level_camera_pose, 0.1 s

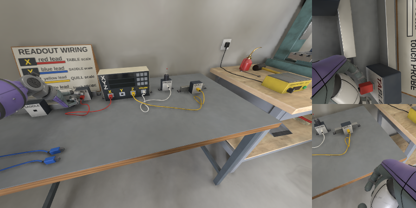R 335 129 175, -59 79 -14, 37 43 83, 15, tips 17 26 107, 17 68 108, 6 44 75, -10 40 66. L -425 328 547, 61 24 76, 39 -92 -3, 10, tips 15 -38 124, 21 -85 127, 6 -41 64, -10 -38 59. Base. Camera 381, 0 58 82, 100 0 0
R584532294441579486537543583015t500500500i500500500m500500500r500500500 L394582387561524576539408497010t500500500i500500500m500500500r500500500 B500500500

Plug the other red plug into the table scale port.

Rt500499500i500501500 L392582385561524576539408497010i500501501
